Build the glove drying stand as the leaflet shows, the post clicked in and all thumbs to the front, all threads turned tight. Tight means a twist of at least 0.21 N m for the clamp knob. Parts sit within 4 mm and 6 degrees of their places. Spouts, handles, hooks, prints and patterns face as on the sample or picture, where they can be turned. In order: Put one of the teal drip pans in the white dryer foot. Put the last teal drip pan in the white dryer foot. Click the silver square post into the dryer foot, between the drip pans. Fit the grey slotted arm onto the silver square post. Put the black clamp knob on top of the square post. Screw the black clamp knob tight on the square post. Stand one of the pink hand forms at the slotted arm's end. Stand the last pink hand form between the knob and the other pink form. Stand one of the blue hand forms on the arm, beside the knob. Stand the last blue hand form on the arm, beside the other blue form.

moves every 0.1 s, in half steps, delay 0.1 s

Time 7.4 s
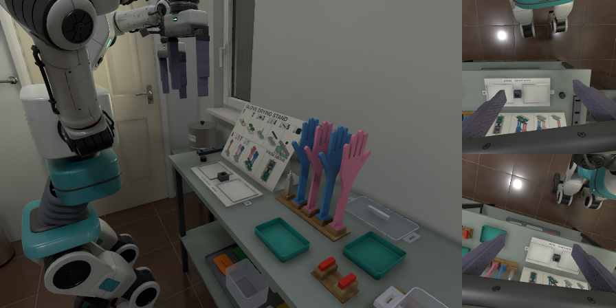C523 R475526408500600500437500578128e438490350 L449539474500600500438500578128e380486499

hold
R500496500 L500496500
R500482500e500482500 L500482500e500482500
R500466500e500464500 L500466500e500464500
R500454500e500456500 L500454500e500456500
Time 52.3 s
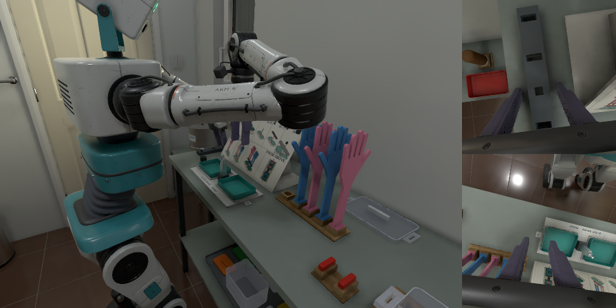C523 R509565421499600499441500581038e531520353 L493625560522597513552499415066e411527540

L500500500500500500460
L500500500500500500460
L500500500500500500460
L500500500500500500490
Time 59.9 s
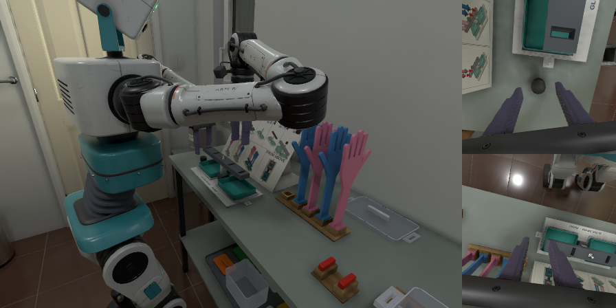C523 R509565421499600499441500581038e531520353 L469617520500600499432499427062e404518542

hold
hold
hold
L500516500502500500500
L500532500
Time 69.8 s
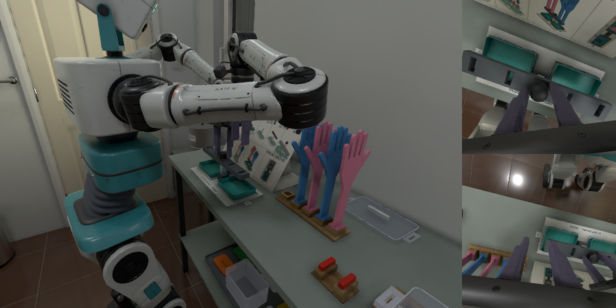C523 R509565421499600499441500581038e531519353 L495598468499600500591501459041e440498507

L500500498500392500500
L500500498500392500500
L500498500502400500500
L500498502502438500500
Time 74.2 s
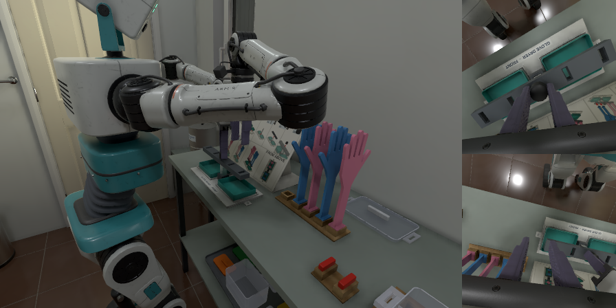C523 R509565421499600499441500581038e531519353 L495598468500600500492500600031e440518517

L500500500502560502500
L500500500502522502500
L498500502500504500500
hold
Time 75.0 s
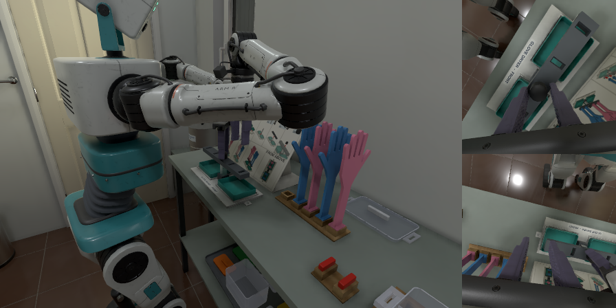C523 R509565421499600499441500581038e531519353 L495598468499600500515500599041e440518517

L500500500502396500500
L500500500500392500500
L500500500500392498500
L500500502502392500500e499484496
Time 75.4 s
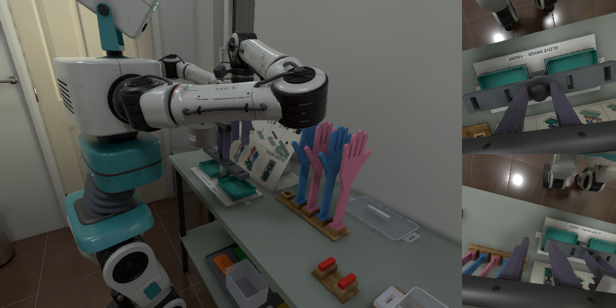C523 R509565421499600499441500581038e531519353 L495598468499600500439499579041e440516516

L500500500500392500500
L500500498500392500500
L500500500500392500500
L500500500502392500500e499480494
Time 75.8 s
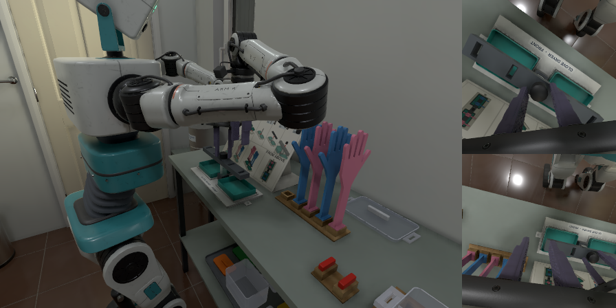C523 R509565421499600499441500581038e531520353 L495598468499600500402499519041e440514516

L500500500502392500500
L500500500500392500500
L500500500500392498500
L500500500502392500500e500478490
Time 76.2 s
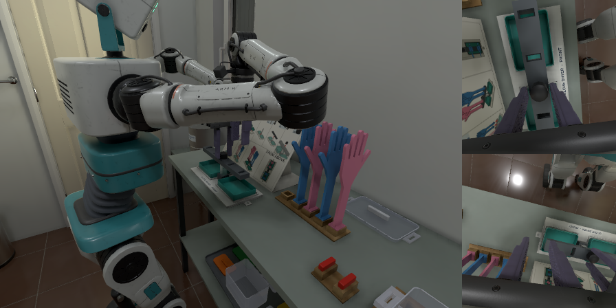C523 R509565421499600499441500581038e531519353 L495598468499600500419499441041e440511514

L500500500502392500500
L502498500500392500500
L500500500500392500500
L500500500502392500500
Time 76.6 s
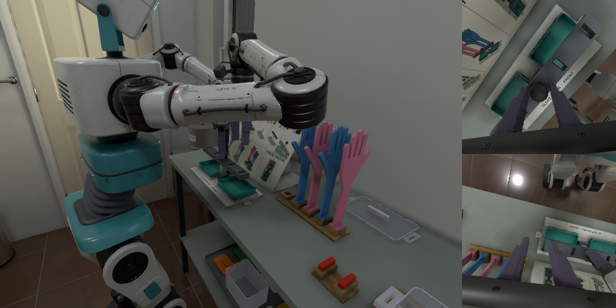C523 R509565421499600499441500581038e531520353 L496598468499600500499500400041e440505512

L498500500502392500500
L500500500500392498500e498470484
L500500500500392500500
L500500500502392500500
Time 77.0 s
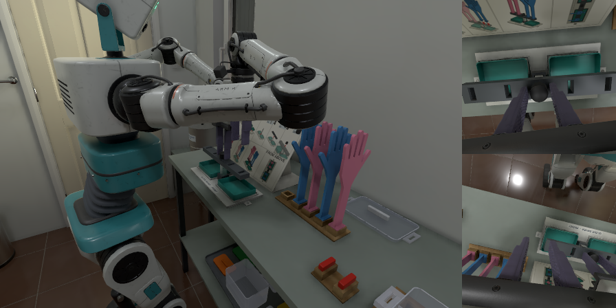C523 R509565421499600499441500581038e531519353 L495598468499600500572501431041e440500508

L500500500502392500500
L500500500500392500500
L500500500500392500500
L500500500502392500500
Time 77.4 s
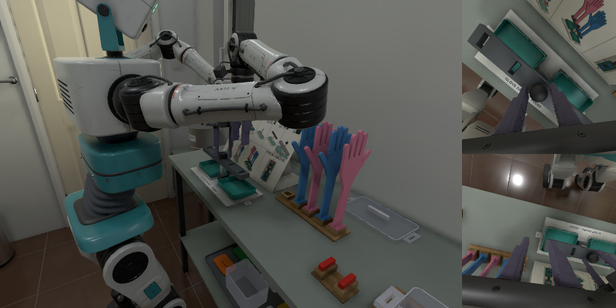C523 R509565421499600499441500581038e531519353 L495598468499600500600501506041e440495504

L500498500502392500500
L498500498500400500500
L500500500500438500500
L500500500
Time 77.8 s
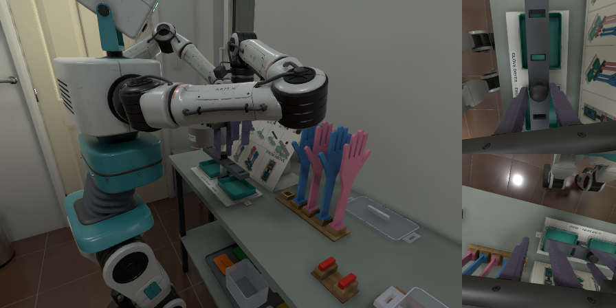C523 R509565421499600499441500581038e531519353 L495598468499600500575500566041e440490499

L500500500500498500500
L500500500500500500460
L500500500500500500460
L500500500500500500460
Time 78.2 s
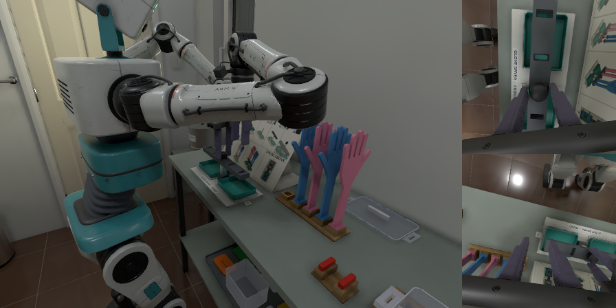C523 R509565421499600499441500581038e531519353 L495598468499600501573500569032e440490498

L500500500500500500468
hold
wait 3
L500500500500546500500
L500500500498592500500
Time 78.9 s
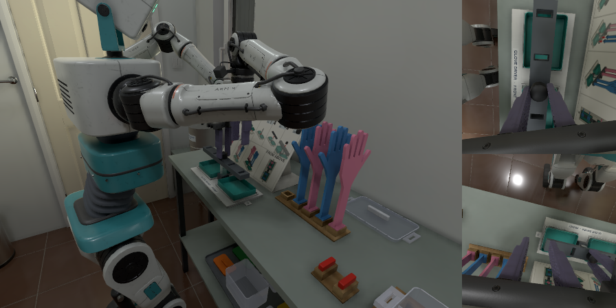C523 R509565421499600499441500581038e531519353 L495598468499600501582500558031e440491499

L500500500498608500500
L500500500498608500500
L500500500498608502500
L500500500498608502500
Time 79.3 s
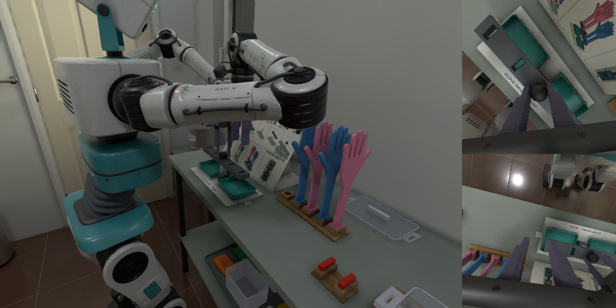C523 R509565421499600499441500581038e531519353 L495598468500600501598500479031e440496505

L500500500498608502500
L500500500498606502500
L500500500498606502500
L500500500500608502500
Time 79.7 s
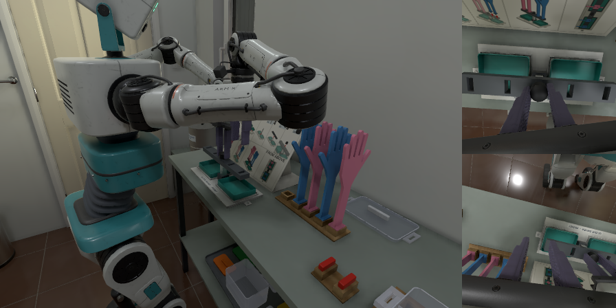C523 R509565421499600499441500581038e531519353 L495598468500600500561500421031e440501509

L500500500500608502500e502518508
L500500500500608502500
L500500500500608502500
L500500500500610502500
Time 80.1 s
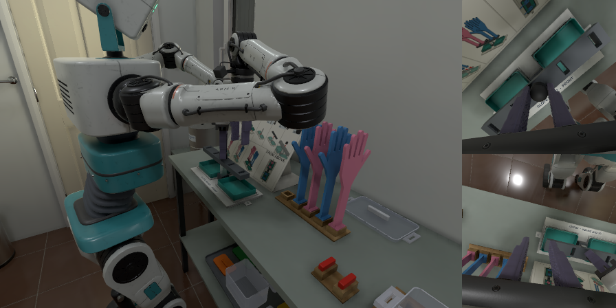C523 R509565421499600499441500581038e531520353 L495598468500600500483500401031e440506512

L500500500500610500500
L500500500500608500500
L500500500500608502500
L500500500498608502500e501512504
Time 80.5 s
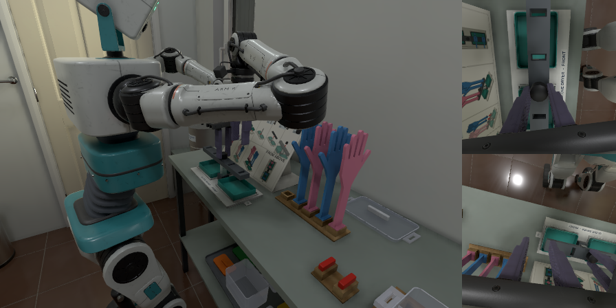C523 R509565421499600499441500581038e531520353 L495598468500600501411500455031e440512515

L500500500498608500500
L500500500500608502500
L500500500500608502500
L500500500498608502500
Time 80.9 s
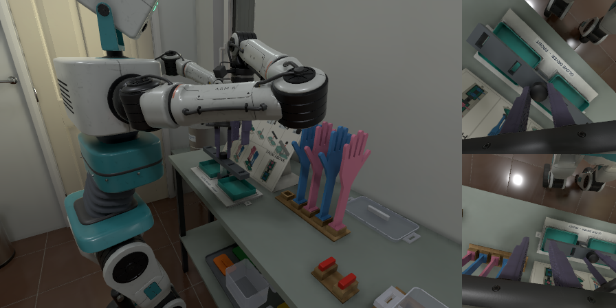C523 R509565421499600499441500580038e531519353 L495598468500600501406500534031e440514516

L500500500498608502500
L500500500500608502500
L500500500500608502500e503506497
L500500500500608502500
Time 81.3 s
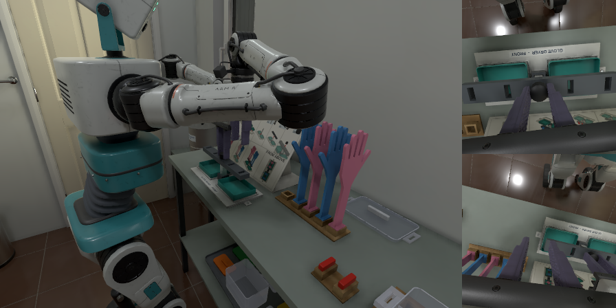C523 R509565421499600499441500581038e531519353 L495598468500600500452500588031e440517517

L500500500500608502500
L500500500500602502510
L500500500500564502500
hold
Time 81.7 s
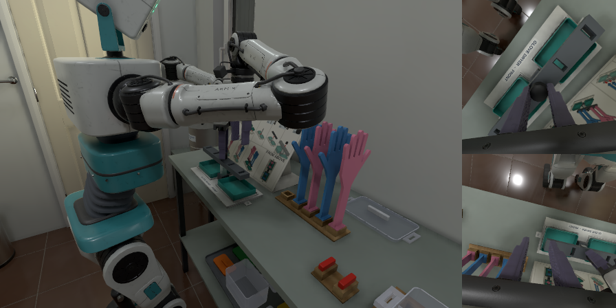C523 R509565421499600499441500581038e531520353 L495598468500600500525500597031e440519517

hold
L498500500500492500500
L498502500500454500500
L500502500500414500500
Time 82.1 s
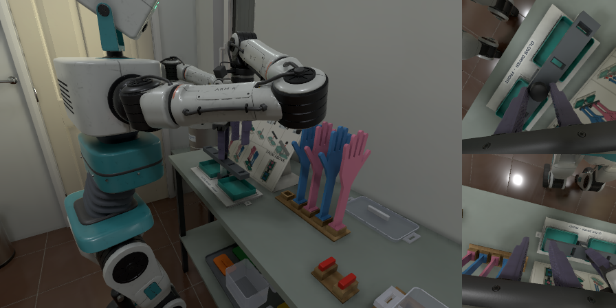C523 R509565421499600499441500581038e531519353 L495598468500600500522500597041e440519517

L500500500502396500500e503484493
L500498500502392500500
L500500500500392500500
L500500500500392500500
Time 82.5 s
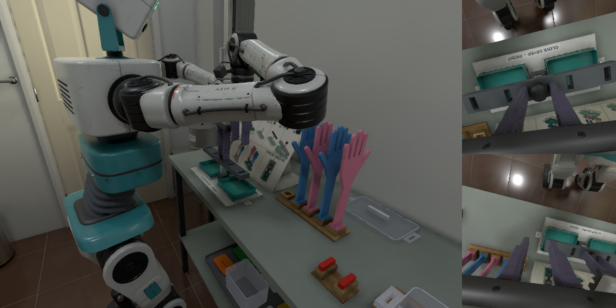C523 R509565421499600499441500581038e531520353 L495598468499600501447499585041e440517516

L500500500500392500500
L500500500500392500500e499482496
L500500500500392500500
L500500500502392500500
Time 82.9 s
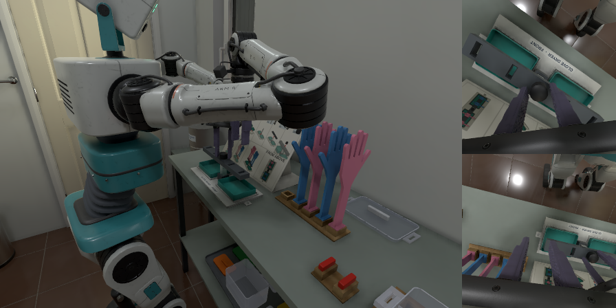C523 R509565421499600499441500581038e531519353 L495598468499600500402499519041e440514516

L500500500502392500500
L500500500500392498500
L500500500500392498500
L500498500500392500500e500478490
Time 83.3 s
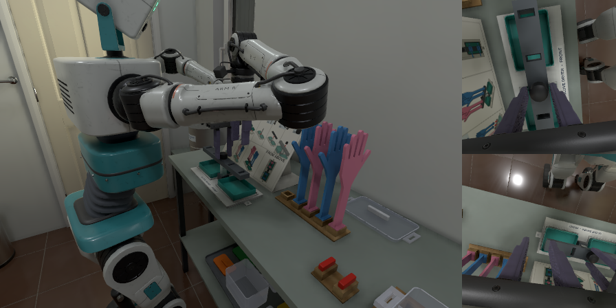C523 R509565421499600499441500581038e531519353 L495598468499600500419500441041e440511515

L500500500500392500500
L500500500502392500500
L500500500502392500500
L502500500500392500500
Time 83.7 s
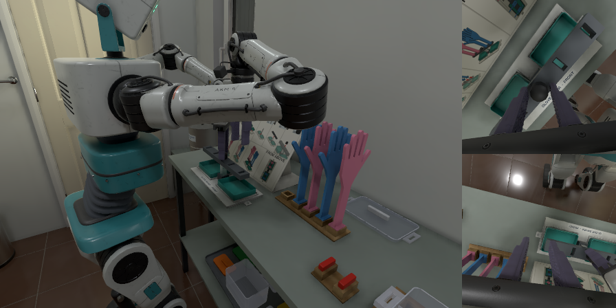C523 R509565421499600499441500581038e531520353 L495598468499600500499500400041e440506512

L500500500500392500500
L500498500502392500500
L498500500502392500500e500472482
L500500500500392500500
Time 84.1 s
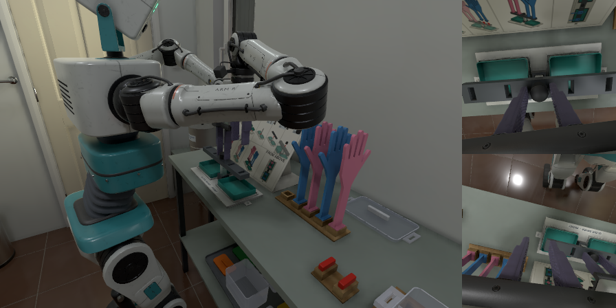C523 R509565421499600499441500581038e531520353 L495598468499600501573501431041e440501509

L500500500500392500500
L500500500502392500500
L500500500502392500500
L500500498500392500500
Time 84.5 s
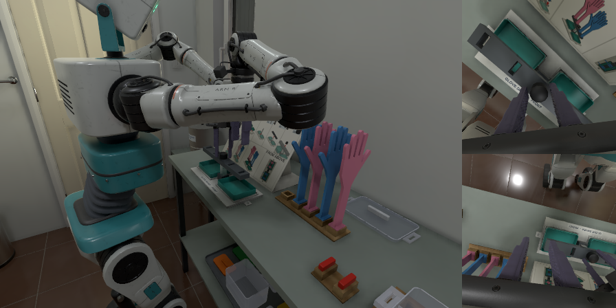C523 R509565421499600499441500581038e531520353 L495598468499600500600501496041e440497506

L500500500500392500500
L500500500502400500500
L500500500502438500500
hold
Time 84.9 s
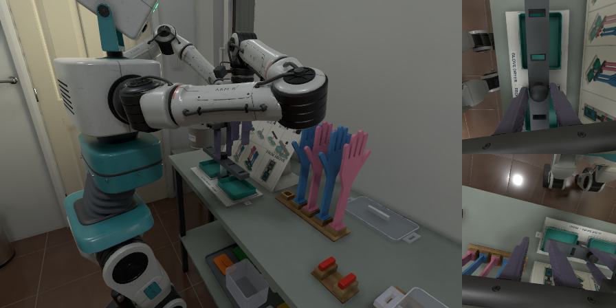C523 R509565421499600499441500581038e531520353 L495598468499600501574500568041e440491499

hold
L500500500498500500460
hold
hold
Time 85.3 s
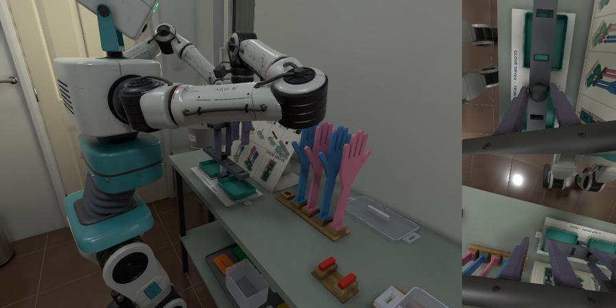C523 R509565421499600499441500581038e531520353 L495598468499600500573501569041e440491500

hold
hold
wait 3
L500500500500546500500
L500500500500592500500
